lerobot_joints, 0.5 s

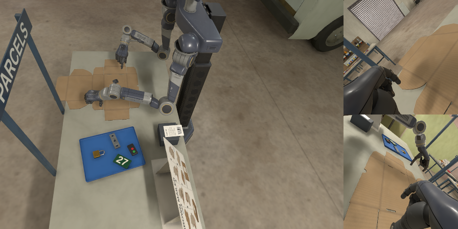R joints 1 5 20 102 51 -102 -78, 390 -151 66, 8 23 -97, 32 92 24, 53, tips 15 -1 124, 16 90 124, 6 43 74, -10 40 66, -21 39 59. L joints 49 31 -60 83 38 -49 -15, 593 188 67, 22 -9 -97, -89 38 -24, 55, tips 15 3 125, 15 -90 125, 7 -44 74, -10 -40 66, -21 -39 59. Torso joints 597. Base. Camera 407 1045 1117, -22 -55 -80, -97 18 15
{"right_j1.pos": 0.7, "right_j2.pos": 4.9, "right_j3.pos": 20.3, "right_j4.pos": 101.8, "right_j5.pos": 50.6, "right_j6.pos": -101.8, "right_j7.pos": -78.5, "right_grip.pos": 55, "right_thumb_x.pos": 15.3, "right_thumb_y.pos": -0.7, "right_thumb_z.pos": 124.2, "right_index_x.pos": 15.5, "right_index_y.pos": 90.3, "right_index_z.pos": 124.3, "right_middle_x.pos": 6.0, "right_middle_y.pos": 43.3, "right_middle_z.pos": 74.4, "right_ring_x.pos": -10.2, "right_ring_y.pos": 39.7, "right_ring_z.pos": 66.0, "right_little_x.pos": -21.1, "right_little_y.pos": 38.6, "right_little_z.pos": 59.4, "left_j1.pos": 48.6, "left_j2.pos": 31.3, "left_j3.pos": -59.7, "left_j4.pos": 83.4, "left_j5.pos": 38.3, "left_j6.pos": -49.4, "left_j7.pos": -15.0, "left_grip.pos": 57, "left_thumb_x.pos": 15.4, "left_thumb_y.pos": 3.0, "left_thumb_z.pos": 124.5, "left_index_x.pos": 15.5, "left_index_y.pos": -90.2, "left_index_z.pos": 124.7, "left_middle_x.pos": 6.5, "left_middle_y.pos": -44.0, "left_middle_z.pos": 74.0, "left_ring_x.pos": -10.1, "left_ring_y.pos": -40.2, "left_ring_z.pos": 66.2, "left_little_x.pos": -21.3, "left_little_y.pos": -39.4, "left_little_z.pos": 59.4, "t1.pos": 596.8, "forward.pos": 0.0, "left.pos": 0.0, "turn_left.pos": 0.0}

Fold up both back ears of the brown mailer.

{"right_j1.pos": 2.6, "right_j2.pos": 19.9, "right_j3.pos": 18.2, "right_j4.pos": 88.4, "right_j5.pos": 44.9, "right_j6.pos": -107.9, "right_j7.pos": -82.9, "right_grip.pos": 39, "right_thumb_x.pos": 15.4, "right_thumb_y.pos": 9.5, "right_thumb_z.pos": 116.2, "right_index_x.pos": 16.0, "right_index_y.pos": 77.3, "right_index_z.pos": 108.2, "right_middle_x.pos": 6.2, "right_middle_y.pos": 43.2, "right_middle_z.pos": 74.2, "right_ring_x.pos": -10.3, "right_ring_y.pos": 39.9, "right_ring_z.pos": 65.7, "right_little_x.pos": -20.8, "right_little_y.pos": 38.5, "right_little_z.pos": 59.2, "left_j1.pos": 49.8, "left_j2.pos": 40.1, "left_j3.pos": -61.8, "left_j4.pos": 77.0, "left_j5.pos": 63.4, "left_j6.pos": -56.5, "left_j7.pos": -40.2, "left_grip.pos": 33, "left_thumb_x.pos": 15.5, "left_thumb_y.pos": -14.6, "left_thumb_z.pos": 107.9, "left_index_x.pos": 16.5, "left_index_y.pos": -76.6, "left_index_z.pos": 107.6, "left_middle_x.pos": 6.5, "left_middle_y.pos": -44.0, "left_middle_z.pos": 73.9, "left_ring_x.pos": -10.2, "left_ring_y.pos": -40.3, "left_ring_z.pos": 66.1, "left_little_x.pos": -20.8, "left_little_y.pos": -39.5, "left_little_z.pos": 59.2, "t1.pos": 596.9, "forward.pos": -0.2, "left.pos": 0.0, "turn_left.pos": 0.0}
